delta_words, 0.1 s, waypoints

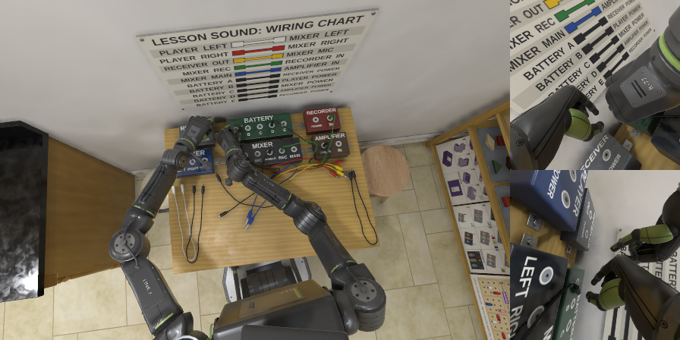R -82 1049 378, 36 62 69, -87 -5 50, 6, tips 15 32 124, 16 62 125, 6 43 74, -10 40 66, -21 39 59. L -171 1006 387, 20 88 43, -37 48 -80, 6, tips 15 -32 124, 15 -62 126, 6 -43 74, -10 -40 66, -22 -39 60. Base. Camera 1965, 0 98 21, 100 0 0

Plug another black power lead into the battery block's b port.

R down 5 away 1 ccw 1 open 1t500499499i499501500m500500500r500500500l500500500 L right 1 ccw 1 open 1t500500500i500500500m500500500r500500500l500500499 B500500500
